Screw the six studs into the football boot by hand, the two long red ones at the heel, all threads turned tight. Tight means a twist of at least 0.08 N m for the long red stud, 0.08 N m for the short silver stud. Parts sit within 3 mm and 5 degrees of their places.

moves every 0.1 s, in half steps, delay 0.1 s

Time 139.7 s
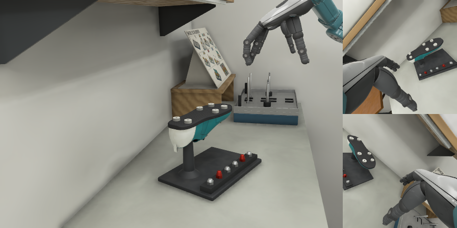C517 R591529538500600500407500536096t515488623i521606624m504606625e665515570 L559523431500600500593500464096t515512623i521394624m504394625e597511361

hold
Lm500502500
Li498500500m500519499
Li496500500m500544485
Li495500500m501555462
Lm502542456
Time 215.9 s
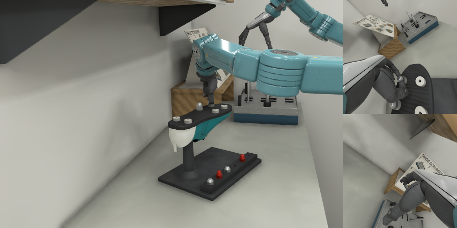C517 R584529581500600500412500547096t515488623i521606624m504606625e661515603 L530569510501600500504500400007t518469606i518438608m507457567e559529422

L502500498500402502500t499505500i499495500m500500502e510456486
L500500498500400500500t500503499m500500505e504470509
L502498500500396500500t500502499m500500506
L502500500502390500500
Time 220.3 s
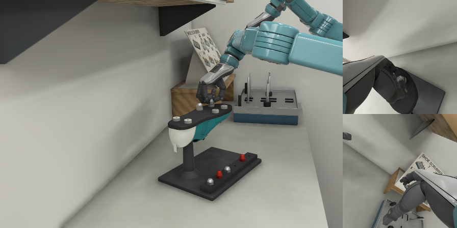C517 R584529581500600500412500547096t515488623i521606624m504606625e662515603 L531569509500600500593500535005t518469606i518439607m507457571e562516445

L496500501500616500500t501494498m500500497
L496502501500616500500m500500497e497522409
L498502500502612500500m500500497
L498502502502606500500
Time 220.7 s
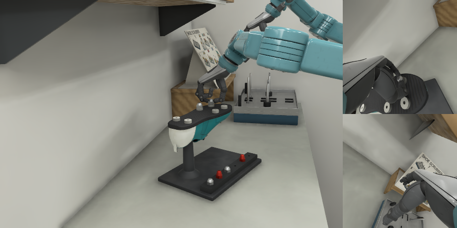C517 R584529581500600500412500547096t515488623i521606624m504606625e661515603 L530568509500600499590499456005t518468606i518439607m507457568e560518425

L498502502502602500500m500500497
L498502502500600500500
L497500505500598500500t500497499i500504499
L499502504500602500500t500499500i500501500m500500501
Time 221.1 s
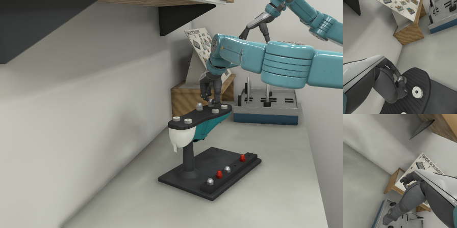C517 R584529581500600500412500547096t515488623i521606624m504606625e662515603 L530568509500600499537499407005t518468606i518439607m507457564e560525418

L499502504502592500500t500501500i500499500m500500502
L498502502502522500500t500502500i500498500
L498502500500446498500t499503500i500498499
L502500498500406498500t499503501i500497500
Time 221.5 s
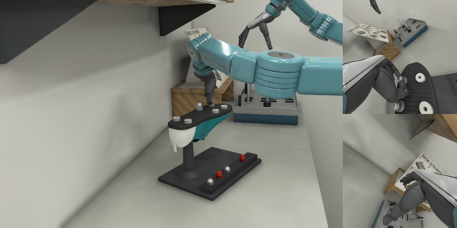C517 R584529581500600500412500547096t515488623i521606624m504606625e661515603 L530569510500600500487500401007t518469607i518438608m507457566e558531425

L502498498500400500500t499505500i499495500m500500502
L502500498500400500500t499503499i499495500m500500505
L502500498500400500500m500500506e500484512
L502500500500398500500m500500506
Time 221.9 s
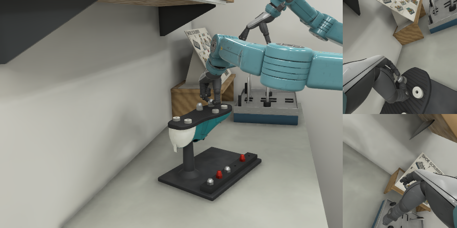C517 R584529581500600500412500547096t515488623i521606624m504606625e662515603 L530569509500600499552499415014t517474607i517433608m507457568e560525418

L500498500500390502500
L500498500500384502500t501497500i501503500
L502500500500382500500t501495500i501505500
L502500500500384500500e509486600
